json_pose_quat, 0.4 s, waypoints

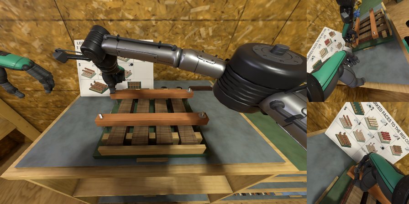R 572 170 500, 0 0 -100, 98 19 1, 8, tips 17 30 106, 18 62 108, 7 45 64, -10 42 57, -22 41 52. L 474 390 558, 0 0 -100, -44 90 0, 55, tips 15 -12 124, 21 -82 126, 4 -81 125, -13 -82 122, -28 -84 109. Base. Head 0 26. Camera 191 0 741, 78 0 -63, 0 -100 0
{"right": {"position": [0.572, 0.170, 0.500], "rotation": [0.001, 0.638, 0.770, 0.003], "gripper": 0.008, "thumb": [0.017, 0.030, 0.106], "index": [0.018, 0.062, 0.108], "middle": [0.007, 0.045, 0.064], "ring": [-0.010, 0.042, 0.057], "little": [-0.022, 0.041, 0.052]}, "left": {"position": [0.474, 0.390, 0.558], "rotation": [0.001, 0.226, -0.974, 0.001], "gripper": 0.055, "thumb": [0.015, -0.012, 0.124], "index": [0.021, -0.082, 0.126], "middle": [0.004, -0.081, 0.125], "ring": [-0.013, -0.082, 0.122], "little": [-0.028, -0.084, 0.109]}, "base": [0.000, 0.000, 0.000], "head": [0.000, 0.452]}

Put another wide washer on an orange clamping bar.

{"right": {"position": [0.573, 0.169, 0.499], "gripper": 0.004, "thumb": [0.017, 0.032, 0.105], "index": [0.018, 0.058, 0.106], "ring": [-0.010, 0.042, 0.058], "little": [-0.021, 0.041, 0.052]}, "left": {"middle": [0.004, -0.082, 0.125]}}
